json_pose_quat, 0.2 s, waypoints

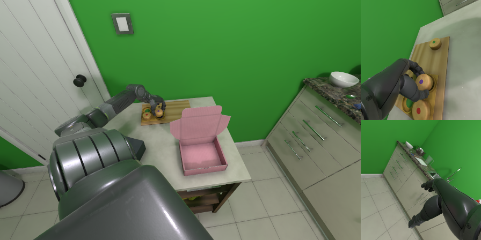R 390 -328 203, 34 0 -94, 94 0 34, 96, tips 15 -12 123, 21 106 124, 4 106 125, -13 107 122, -28 104 102. L 359 634 57, 1 0 -100, -100 -9 -1, 42, tips 14 -15 124, 24 -72 126, 7 -72 125, -10 -41 60, -22 -40 55. Base. Head 49 46. Camera 42 63 652, 45 52 -72, 76 -65 0
{"right": {"position": [0.390, -0.328, 0.203], "rotation": [0.123, 0.695, 0.697, 0.122], "gripper": 0.096, "thumb": [0.015, -0.012, 0.123], "index": [0.021, 0.106, 0.124], "middle": [0.004, 0.106, 0.125], "ring": [-0.013, 0.107, 0.122], "little": [-0.028, 0.104, 0.102]}, "left": {"position": [0.359, 0.634, 0.057], "rotation": [0.004, -0.739, 0.673, -0.001], "gripper": 0.042, "thumb": [0.014, -0.015, 0.124], "index": [0.024, -0.072, 0.126], "middle": [0.007, -0.072, 0.125], "ring": [-0.010, -0.041, 0.060], "little": [-0.022, -0.040, 0.055]}, "base": [0.000, 0.000, 0.000], "head": [0.862, 0.808]}

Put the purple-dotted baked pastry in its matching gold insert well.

{"left": {"position": [0.362, 0.633, 0.049], "gripper": 0.027, "thumb": [0.014, -0.019, 0.124], "index": [0.024, -0.070, 0.125], "middle": [0.006, -0.070, 0.124], "ring": [-0.010, -0.042, 0.060], "little": [-0.021, -0.040, 0.055]}}
